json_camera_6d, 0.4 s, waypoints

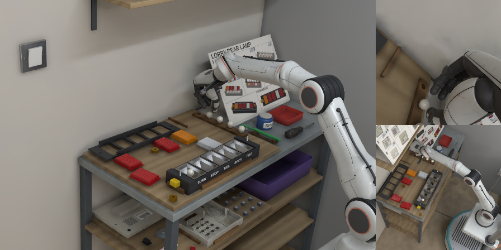R 85 -74 2146, 17 70 69, -60 -48 64, 26, tips 21 43 176, 33 90 178, 9 90 178, -14 57 94, -30 55 84. Camera 969, 7 -89 -45
{"arm": {"position": [0.085, -0.074, 2.146], "rotation": [-0.783, 0.520, -0.342, -0.600, -0.484, 0.637], "gripper": 0.026, "thumb": [0.021, 0.043, 0.176], "index": [0.033, 0.090, 0.178], "middle": [0.009, 0.090, 0.178], "ring": [-0.014, 0.057, 0.094], "little": [-0.030, 0.055, 0.084]}}

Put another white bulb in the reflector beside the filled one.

{"arm": {"position": [0.081, -0.050, 2.157], "rotation": [-0.780, 0.518, -0.351, -0.605, -0.486, 0.630], "gripper": 0.026, "thumb": [0.021, 0.043, 0.176], "index": [0.033, 0.090, 0.178], "middle": [0.009, 0.089, 0.178], "ring": [-0.015, 0.057, 0.093], "little": [-0.030, 0.056, 0.084]}}
